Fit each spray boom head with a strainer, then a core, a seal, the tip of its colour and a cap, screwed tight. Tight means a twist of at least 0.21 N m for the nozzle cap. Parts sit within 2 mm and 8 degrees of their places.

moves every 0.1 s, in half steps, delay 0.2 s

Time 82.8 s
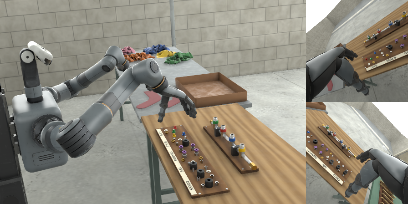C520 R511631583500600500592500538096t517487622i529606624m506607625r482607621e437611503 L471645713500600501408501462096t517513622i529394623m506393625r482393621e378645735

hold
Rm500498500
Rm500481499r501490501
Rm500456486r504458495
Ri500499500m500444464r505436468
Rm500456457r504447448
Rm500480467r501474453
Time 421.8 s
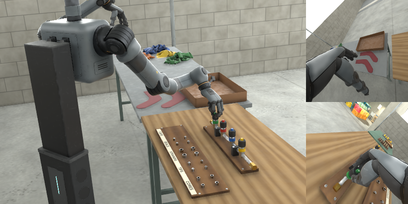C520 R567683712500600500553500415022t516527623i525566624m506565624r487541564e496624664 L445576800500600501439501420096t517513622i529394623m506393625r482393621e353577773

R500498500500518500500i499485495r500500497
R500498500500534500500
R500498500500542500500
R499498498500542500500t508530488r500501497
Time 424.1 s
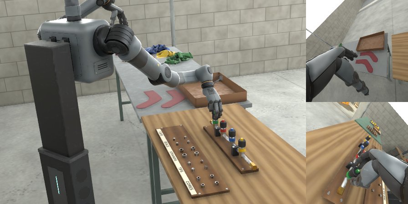C520 R567683712500600500523500403039t516519623i526575624m506574624r487540564e499616674 L445576800500600501439501420096t517513622i529394623m506393625r482393621e353577773

R502500499500462500500r500500501
R500500500500424500500t500503500i500497500m500498500e482564414
R496500498500410500500t500506500i499494500m500495500
R498500497500406500500
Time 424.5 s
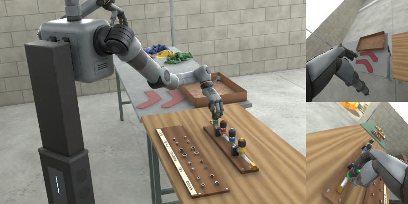C520 R567683712500600500541500409039t516519624i526575625m506574624r487540566e498619671 L445576800500600501439500420096t517513622i529394623m506393625r482393621e353577773

R497502499500408500500t500505500i499494500m500495500
R497502502500416500500t500501500i499494500m500495500
R498500501500450500500t500499500i499494500m500495500
R500500500i500499499m500495500
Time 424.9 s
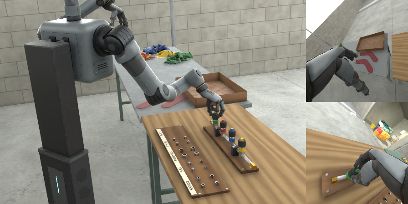C520 R566683712500600499590499457027t516525624i525568625m506569624r487540566e495630649 L445575800500600501439501420096t517513622i529394623m506393625r482393621e353577773

R501502502501502502500t500501500i500496499m500499500
R499500503501514502500t501515497i499491498m500495498r500500499
R501498502502554499500t503528491i499484496m500489495r500500497
R502500499502594499500t505536486i498480493m500484492e504476600
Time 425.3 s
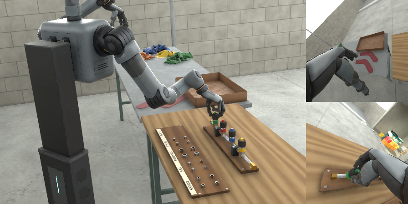C520 R567683712500600500595500468025t516524624i525566625m506565625r487540566e495631642 L445576800500600501439501420096t517513622i529394623m506393625r482393621e353577773

R500500500500598500500r500500497
R499498498498584501500t511534486m500483492r500500497
R499498498498578501500t515533487
R501496497499570498500t513525492i499486495m500487495 L501498497
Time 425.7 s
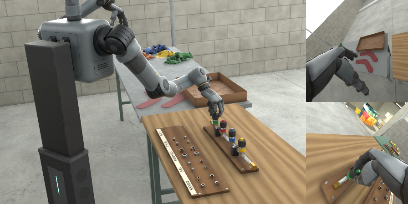C520 R567683712500600500559500419020t507528622i525563625m506565624r487540563e496626659 L445576800500600501440501420096t517513622i529394623m506393625r482393621e353576773

R498496501500544500500t507509499i500496499m500496499r500500501 L500500500
Rt501500500i500501500m500501500
R494496499t501499500i500502500 L496498498
Rt502498500i500503500m500501499r500500501 L493496497
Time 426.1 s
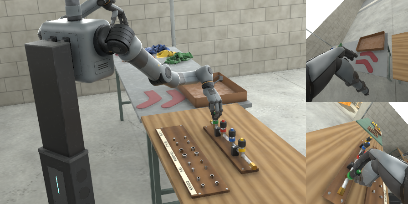C520 R568683712500600500524500403021t505527622i525563625m506567624r487540562e499616674 L446576800500600501439500420096t517513622i529394623m506393625r482393621e353577773

R497498499500502500500t501498500i500502500m500501500
Rt502495500i501506500m500505500r500500501
Rt506493501i501510500m500507501r500500502
Rt507495501i501508500m500505500r500500503
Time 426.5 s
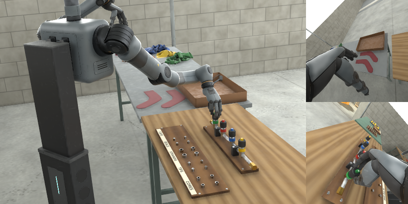C520 R567683712500600500523500403026t507525622i525567625m506568624r487540563e499616674 L445575800500600501439501420096t517513622i529394623m506393625r482393621e353576773

Rt507497501i500504500m500503500
Rr500500502 L499500498
Rt503500500i500499500
hold
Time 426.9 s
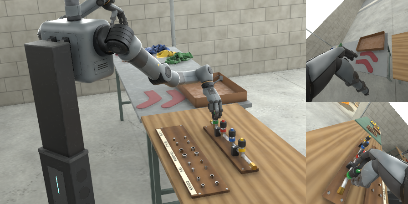C520 R567683712500600500522500403039t514519623i526576625m506574624r487540566e499615675 L445575800500600501439501420096t517513622i529394623m506393625r482393621e353576773

hold
R500500500500464500500
R500500500500432500500t501502500i500497500m500498500
R496500498500450500500t500504500i499494500m500495500 L501498497
Rt500504500 L498498497
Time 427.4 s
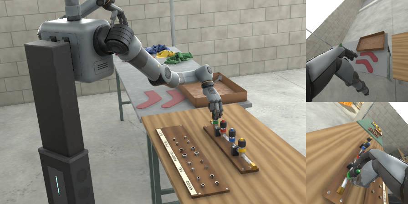C520 R567683712500600500533500406039t516519623i526575625m506574624r487540566e498619671 L445576800500600501439501420096t517513622i529394623m506393625r482393621e353576773

R498500501500498500500t500504500i499494500m500495500
Rt500504500i499494500m500495500
Ri499494500m500495500
Rt500504500i500499499m500495500
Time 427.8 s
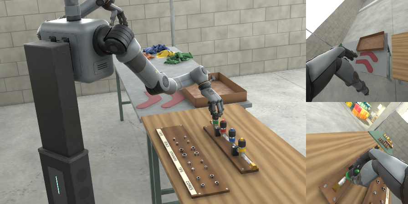C520 R567683711500600500553500415029t517523623i525569625m506569624r487540566e496624664 L445575800500600501439501420096t517513622i529394623m506393625r482393621e353577773

R500500500t501500500i500497499m500499500 L501498497
Rt501513497i499491498m500495498r500500499
Rt503526492i499485496m500489495r500500497
hold
